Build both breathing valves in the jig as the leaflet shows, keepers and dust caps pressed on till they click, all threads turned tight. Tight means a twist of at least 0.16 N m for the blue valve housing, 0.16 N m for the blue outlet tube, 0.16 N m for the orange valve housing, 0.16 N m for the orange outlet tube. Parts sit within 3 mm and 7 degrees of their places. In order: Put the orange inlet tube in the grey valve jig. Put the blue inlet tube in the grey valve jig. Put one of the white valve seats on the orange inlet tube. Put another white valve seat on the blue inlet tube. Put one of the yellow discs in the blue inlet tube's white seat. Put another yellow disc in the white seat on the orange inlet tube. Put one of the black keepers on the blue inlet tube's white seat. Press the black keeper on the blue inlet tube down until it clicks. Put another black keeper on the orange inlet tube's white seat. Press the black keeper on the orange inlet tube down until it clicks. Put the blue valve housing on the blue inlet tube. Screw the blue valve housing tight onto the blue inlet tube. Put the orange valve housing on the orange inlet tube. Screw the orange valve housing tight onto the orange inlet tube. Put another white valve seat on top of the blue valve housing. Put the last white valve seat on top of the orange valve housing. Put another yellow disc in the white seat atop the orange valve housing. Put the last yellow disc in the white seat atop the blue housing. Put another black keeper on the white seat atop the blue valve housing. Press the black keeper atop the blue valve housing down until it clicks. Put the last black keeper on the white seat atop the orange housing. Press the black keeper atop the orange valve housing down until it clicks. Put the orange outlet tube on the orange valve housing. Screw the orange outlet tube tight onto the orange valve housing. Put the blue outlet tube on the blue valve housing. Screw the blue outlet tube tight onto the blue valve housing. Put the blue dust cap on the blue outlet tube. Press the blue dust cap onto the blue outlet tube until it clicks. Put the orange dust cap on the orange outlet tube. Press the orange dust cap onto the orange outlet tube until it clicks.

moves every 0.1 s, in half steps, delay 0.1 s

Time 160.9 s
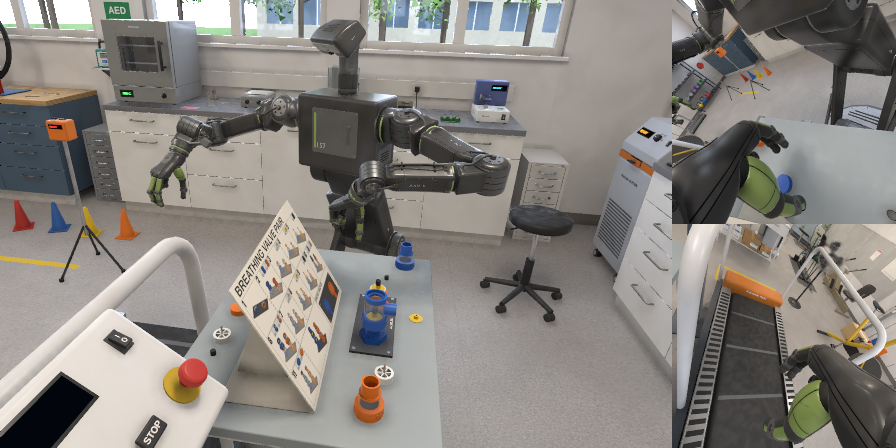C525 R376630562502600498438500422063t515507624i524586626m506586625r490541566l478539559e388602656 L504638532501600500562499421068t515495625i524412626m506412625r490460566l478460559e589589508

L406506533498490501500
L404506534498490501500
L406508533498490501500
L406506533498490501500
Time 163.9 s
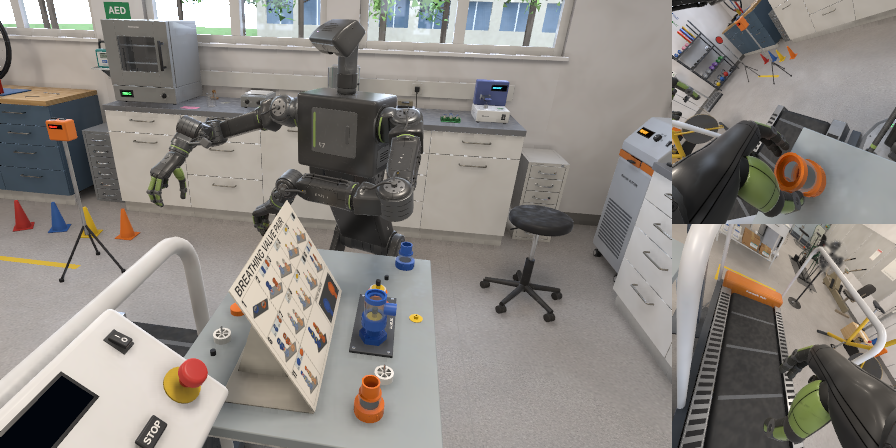C525 R376630562502600498438500422063t515507624i524586626m506586625r490541566l478539559e388601656 L452653553501600500575500434053t515487625i524418626m506420625r490460566l478460559e538603505

Li500504500m500504500r500500501
Lt500496500i500505500m500505500
Lt500496500i500505500m500505500
Lt500496500i500506500m500505500
Lt500501500i500507500m500499500
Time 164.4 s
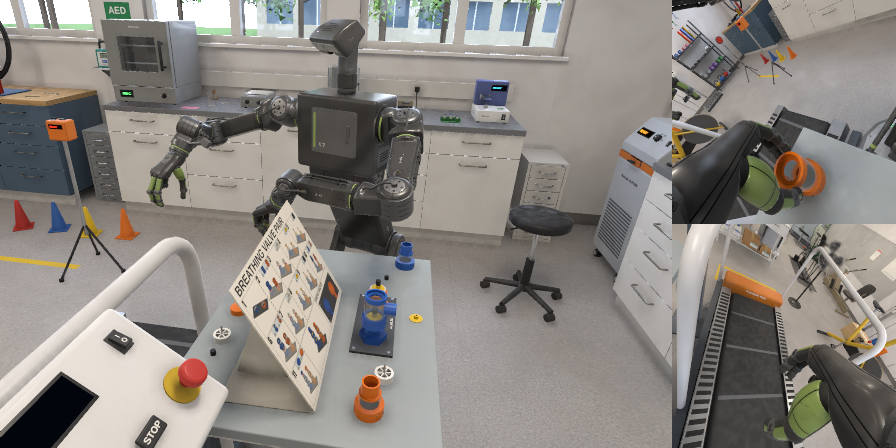C525 R376630562502600498438500422063t515507624i524586626m506586625r490541566l478539559e388601656 L452653553501600500575500434046t515485625i524423626m506425625r490460566l478460559e538603505

Lt500496499i500503499m500502499r500500499
Lt500488498i499504499m500504499r500500497l501500498
Lt501480496i499506498m500508498
Li499508498r500500497l501500497
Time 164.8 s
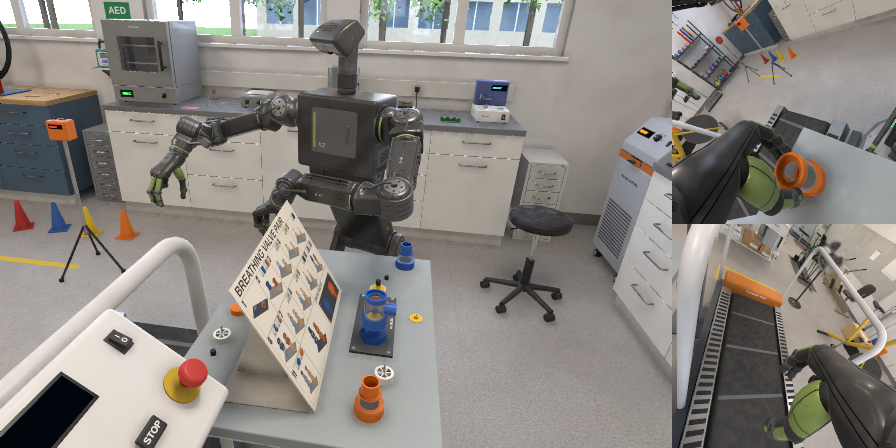C525 R376630562502600498438500422063t515507624i524586626m506586625r490541566l478539559e388601656 L452653553501600500575500434044t515484624i524425626m506426625r490460565l479460558e538603505

Lt502482497i499510498m500509498r500500497
Ll500500498
Lr500500497l500500498
Lr500500497l500500498
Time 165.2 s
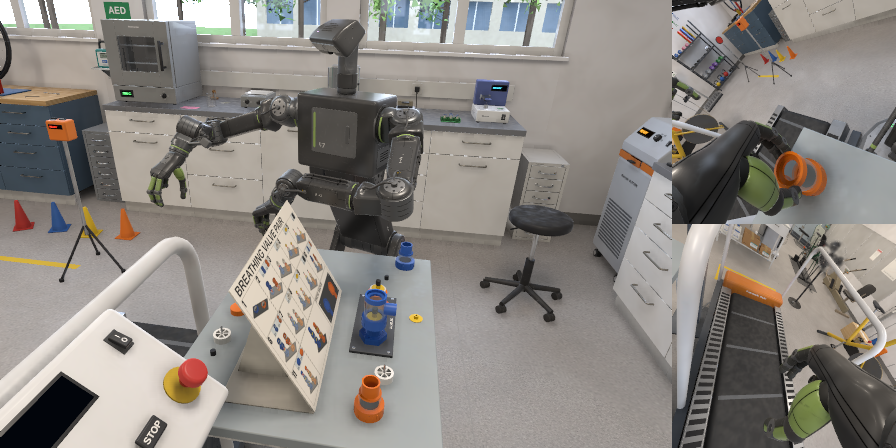C525 R376630562502600498438500422063t515507624i524586626m506586625r490541566l478539559e388601656 L452653553500600500575500434043t515483624i524425625m507426625r490460561l479460555e538603505

hold
L504494502r500499497l500499498
L501470502
L504442499501498502500
